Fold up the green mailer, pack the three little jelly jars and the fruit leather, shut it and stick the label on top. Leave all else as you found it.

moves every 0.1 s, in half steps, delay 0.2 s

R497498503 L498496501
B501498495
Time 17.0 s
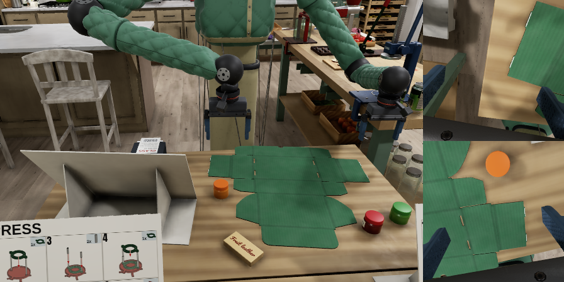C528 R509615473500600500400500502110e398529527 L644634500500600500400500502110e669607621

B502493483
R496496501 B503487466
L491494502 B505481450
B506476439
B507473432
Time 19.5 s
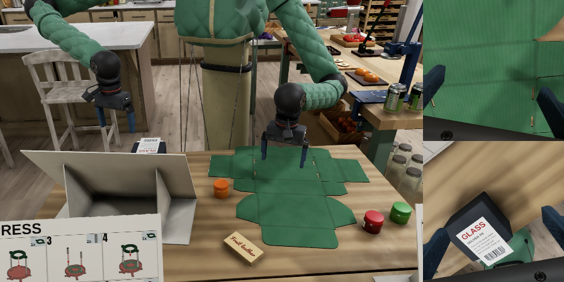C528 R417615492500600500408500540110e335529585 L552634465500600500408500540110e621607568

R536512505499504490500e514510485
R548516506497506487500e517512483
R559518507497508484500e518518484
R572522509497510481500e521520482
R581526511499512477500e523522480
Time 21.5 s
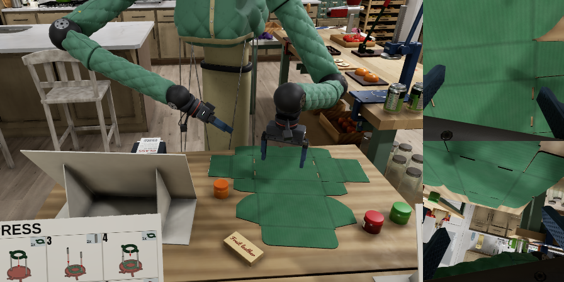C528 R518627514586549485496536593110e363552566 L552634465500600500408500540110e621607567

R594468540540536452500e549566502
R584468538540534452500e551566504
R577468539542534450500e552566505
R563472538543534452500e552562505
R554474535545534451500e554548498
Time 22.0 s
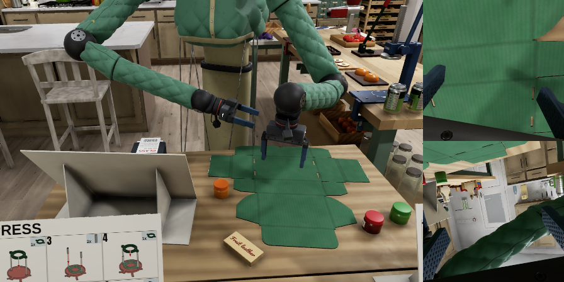C528 R542621523593517468534495594110e377562562 L552634465500600500408500540110e621607567

R545480533543534452500e559542494
R535486531541532456500e556536494
R528490532541530456500e556534494
R519492531540530457500e554530495
R512496532537530460500e553528497
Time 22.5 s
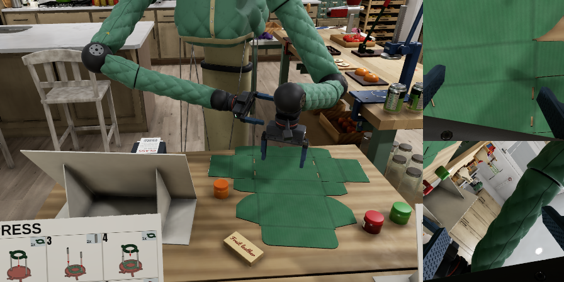C528 R553617531583497444545444569110e390573561 L552634465500600500408500540110e621607567

R506498532535528461500e553526497
R502502533532528461500e553526497
R499504533529528464500e551524498
R496506535528528468500e550522499
R492508533525526471500e545518500
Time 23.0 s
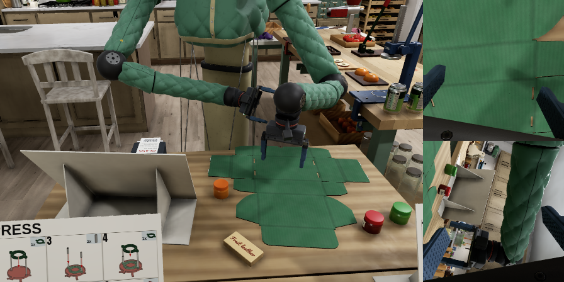C528 R555617539564492423533413537110e403580561 L552634465500600500408500540110e621607567

R489508533522524473500e540516500
R488506532520522474500e537514500
R488506532517520477500e535514501
R488506529514520480500e533512501
R488506529513518481500e531512502
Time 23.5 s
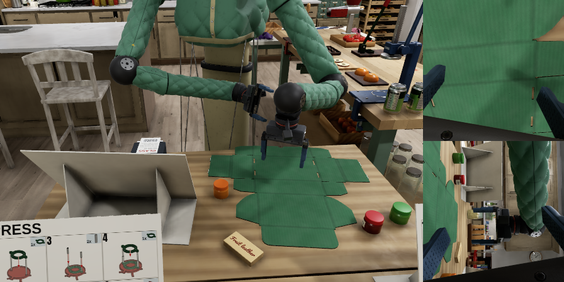C528 R552620546545496411516402513110e413584561 L552634465500600500408500540110e621607567

R490504528512516484500e527510500
R488504523509514486500e521506500
R491502521506510489500e518504500
R493500517503508492500e514504501
R493500514503506495500e510504502
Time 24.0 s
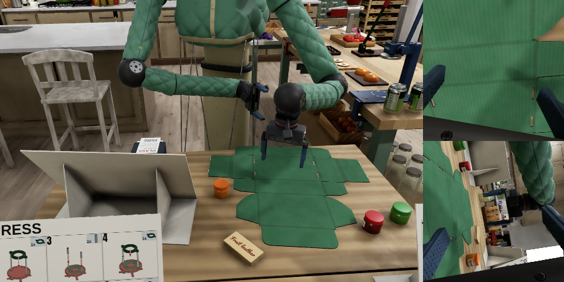C528 R550621552532499405503400502110e420587562 L552634465500600500408500540110e621607567

R495500510503504497500e506502500
R497500505502502499500e504500499
hold
hold
R500496503
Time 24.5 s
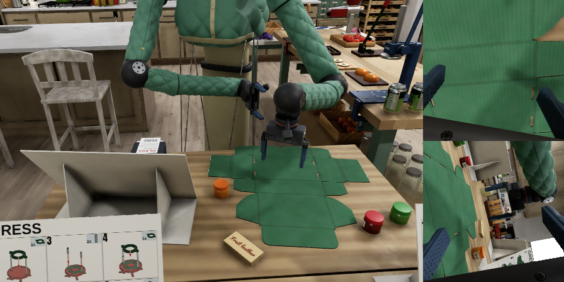C528 R549622554529500404500400500110e421587562 L552634465500600500408500540110e621607567

hold
hold
R498494504
hold
R498496504
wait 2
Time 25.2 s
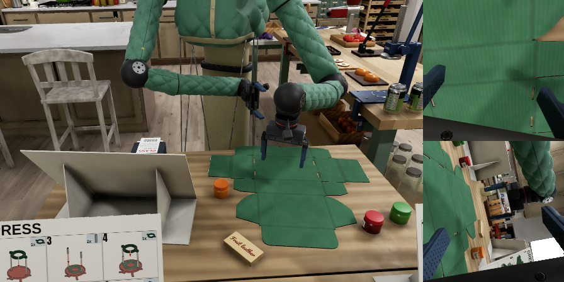C528 R549621554529500404500400500110e421587562 L552634465500600500408500540110e621607567

R500524503e485534534 L500502476496496501500e513478475
R500556503500500500472e469570574 L502510445489490502500e513472463
R497594503e466594604 L506518410483484504500e490486458
R497614503499500498460e482584598 L506526391478480506500
R498626504500500500471e497572590 L508528379474478507500
R500622503500500500479e504564587 L509530373474478507500
